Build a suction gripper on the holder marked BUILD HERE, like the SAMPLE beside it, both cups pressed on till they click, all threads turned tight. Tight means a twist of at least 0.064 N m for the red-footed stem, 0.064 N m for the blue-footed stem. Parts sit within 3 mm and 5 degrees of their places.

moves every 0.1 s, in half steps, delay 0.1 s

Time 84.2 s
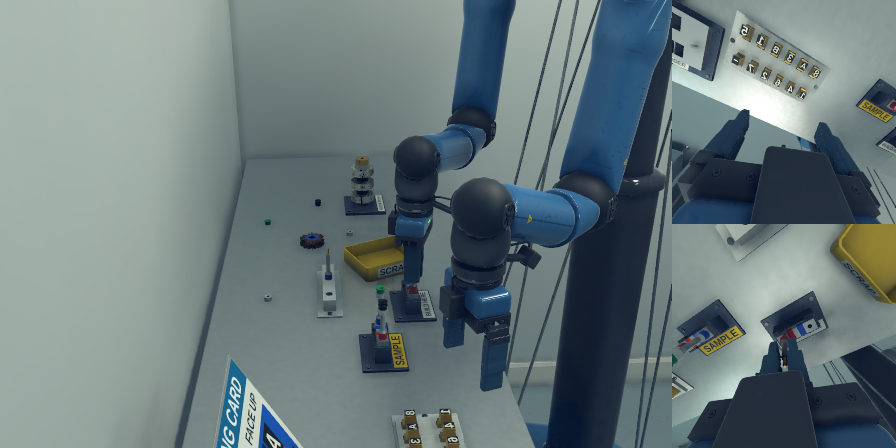C525 R531667544500600500519500598014e566618615 L541651455500600500467500594094e593616512

R500500500500390500500
R500498500500390500500
R500498500500392500500
R500500500500392500500
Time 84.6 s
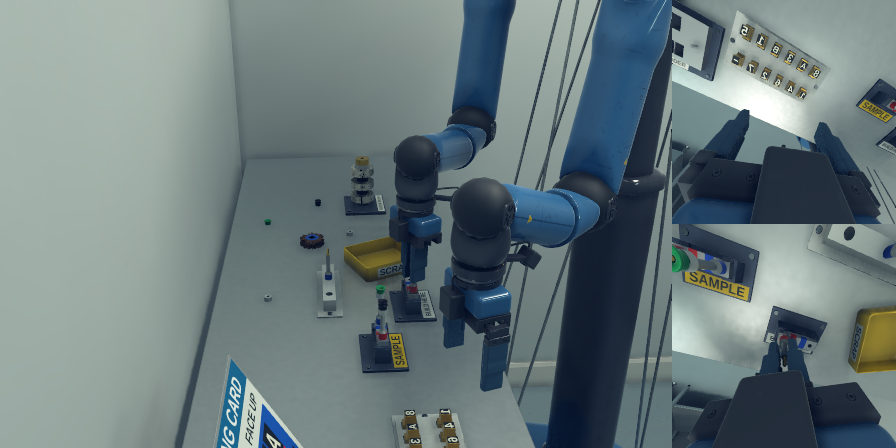C525 R531667544500600500441500581014e566618615 L542651455500600500467500594094e593616512

R500500500500390500500
R500498500500390500500
R500498500500390502500
R500500500500390502500
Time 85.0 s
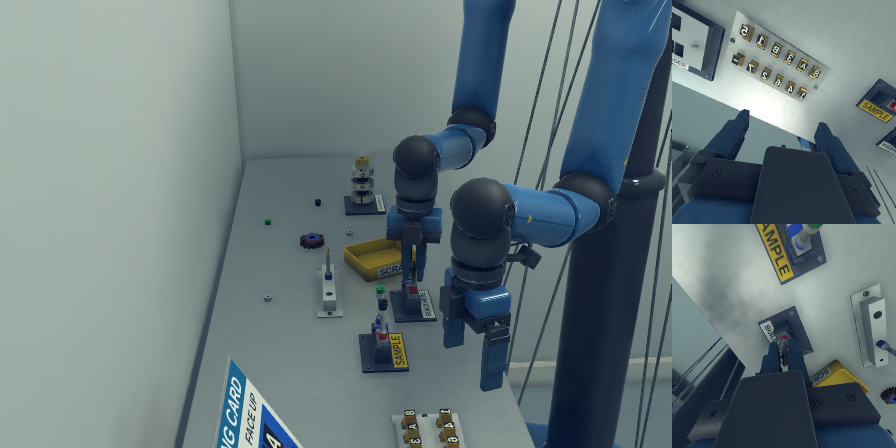C525 R531666544500600500401500511014e566618615 L542651455500600500467500594094e593616512

R500500500500392500500
R500498500500392500500
R500498502500390500500
R500500502500390502500
